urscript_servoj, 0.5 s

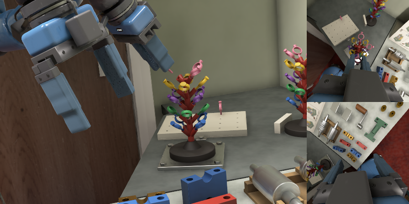R joints -2 -8 130 0 -102 31, 433 -205 213, 34 1 -94, -46 -87 -18, 94. L joints -33 6 109 -33 -100 60, 500 89 213, 45 35 -82, 61 -79 0, 22. Torso joints 788. Base. Camera 548 -781 350, -8 97 -24, 99 5 -11
servoj([-0.0274, -0.1382, 2.2619, 0.0041, -1.7738, 0.5487]) # right
rq_move(0) # right
servoj([-0.5687, 0.1083, 1.9014, -0.5774, -1.7472, 1.0453]) # left
rq_move(196) # left
set_torso([0.788])
set_base([0.000, 0.000, 0.0000])

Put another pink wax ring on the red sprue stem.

servoj([-0.5578, 0.1139, 1.8689, -0.5746, -1.7238, 1.0581]) # left
rq_move(199) # left
set_base([0.000, 0.000, -0.0002])
